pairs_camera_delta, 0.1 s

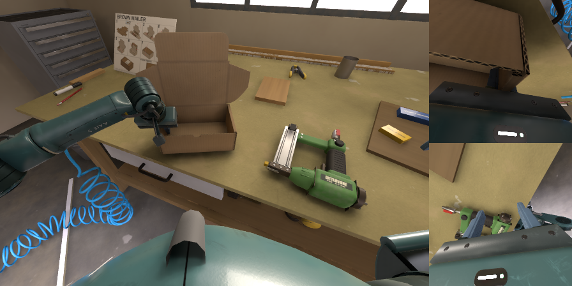R 463 33 320, -3 70 72, 13 71 -69, 70. L -171 -44 566, -5 30 95, -100 4 -7, 9. Base. Head -7 46. Camera 416, 0 -70 -72

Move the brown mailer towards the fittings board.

R: position x=+0 y=+0 z=+0 | L: position x=+0 y=+0 z=+0 rotation rx=+0.0 ry=+0.1 rz=-0.1 grip=-9 | base forward=-10 left=-32 turn_left=+2.2
